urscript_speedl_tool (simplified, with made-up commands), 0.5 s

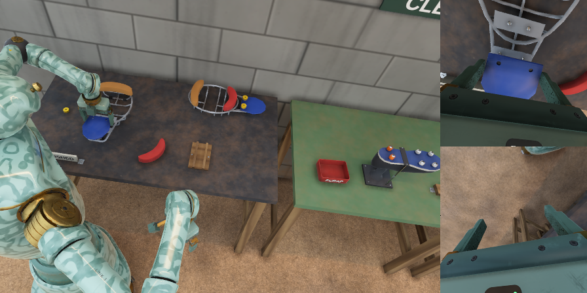R -16 1012 382, -1 100 0, -63 -1 78, 110. L -395 1093 890, -1 100 -1, 99 1 -10, 101. Base. Camera 1218, 9 81 58, 99 -11 0

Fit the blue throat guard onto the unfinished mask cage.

right: speedl(in_tool([0.000, 0.000, 0.000, 0.00, 0.00, 0.00]), a=5)
right: rq_move(0)
left: speedl(in_tool([-0.003, -0.011, 0.066, 0.00, 0.00, 0.00]), a=5)
left: rq_move(32)
set_base([0.000, 0.000, 0.000])
